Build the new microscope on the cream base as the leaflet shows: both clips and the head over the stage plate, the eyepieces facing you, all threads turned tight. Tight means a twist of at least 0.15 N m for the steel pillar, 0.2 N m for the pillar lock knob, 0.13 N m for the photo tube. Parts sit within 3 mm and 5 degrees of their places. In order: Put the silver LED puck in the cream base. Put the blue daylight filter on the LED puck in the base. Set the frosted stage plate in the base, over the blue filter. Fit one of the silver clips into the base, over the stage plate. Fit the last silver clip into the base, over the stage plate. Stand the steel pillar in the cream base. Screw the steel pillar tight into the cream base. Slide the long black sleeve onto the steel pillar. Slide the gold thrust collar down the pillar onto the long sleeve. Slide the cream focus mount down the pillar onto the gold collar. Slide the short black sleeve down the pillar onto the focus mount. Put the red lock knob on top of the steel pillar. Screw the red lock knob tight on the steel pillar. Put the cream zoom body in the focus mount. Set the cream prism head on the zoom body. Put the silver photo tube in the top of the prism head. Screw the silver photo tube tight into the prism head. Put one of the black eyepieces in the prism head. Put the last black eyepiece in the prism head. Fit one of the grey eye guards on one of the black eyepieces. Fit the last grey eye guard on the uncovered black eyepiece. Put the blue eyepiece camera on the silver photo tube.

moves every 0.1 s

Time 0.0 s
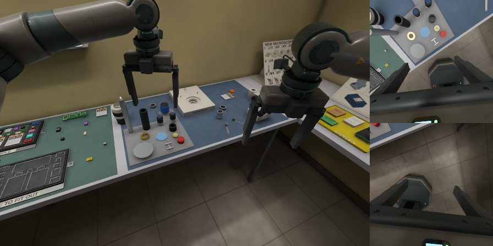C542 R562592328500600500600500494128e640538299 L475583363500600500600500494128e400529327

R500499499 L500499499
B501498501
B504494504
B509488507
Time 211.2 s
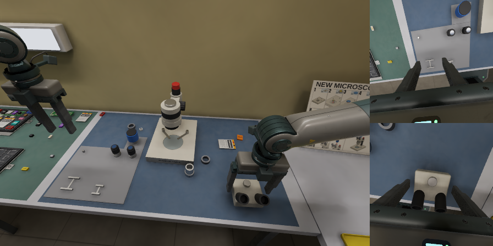C542 R556639316500600500600500497118e634541306 L400596342500600500600500494060e347543277

R500522499
hold
hold
hold
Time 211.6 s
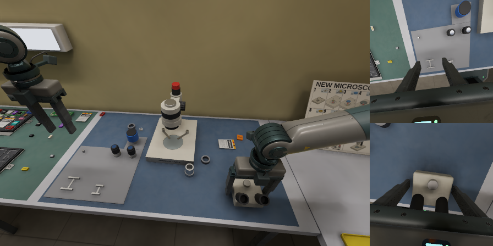C542 R555643316500600500600500497118e634545307 L400596342500600500600500494060e347543277

R501499499500500500460
R501499499500500500460
R501499499500500500460
R501499499501500500490
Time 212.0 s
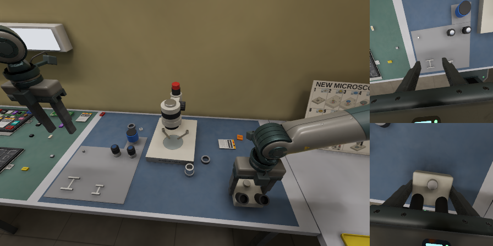C542 R555643316500600500600500497095e634545307 L400596342500600500600500494060e347543277

R501499499501500500490
R501499499500500500490
hold
hold
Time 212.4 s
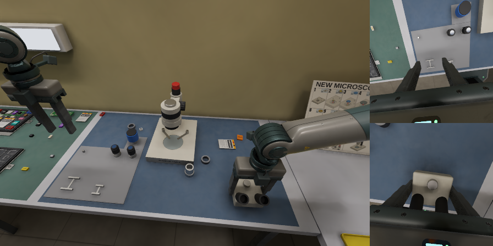C542 R556643316500600500600500497096e634545307 L400596342500600500600500494060e347543277

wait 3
R500481499
R499462501e500473495
R491442507e496459496
R482433514e487454501
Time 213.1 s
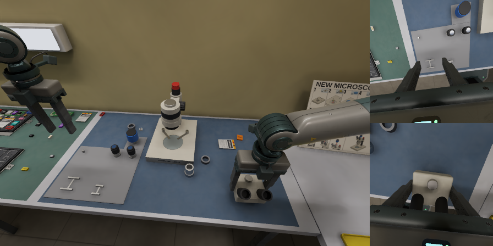C542 R555633317500600500600500497096e634538305 L400596342500600500600500494060e347543276

R471432523500501500500e475457509
R464436531e466461515
R458442535e460466519
R455446537501501500500e456470520
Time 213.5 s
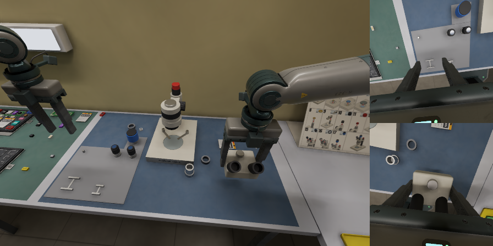C542 R543611327501600499600499496096e624524309 L400596342500600500600500494060e347543277

R453449538e453474520
R453451540501502501500e450477519
R451453541e448480518
R451455542e445483517
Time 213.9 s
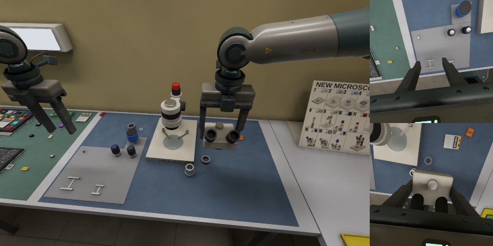C542 R526594340500600500600500494096e606515315 L400596342500600500600500494060e348543276

R450457542501501500500e441486517
R448459543e437489516
R447462544501502500500e433492515
R447465545e429496513 L501499499
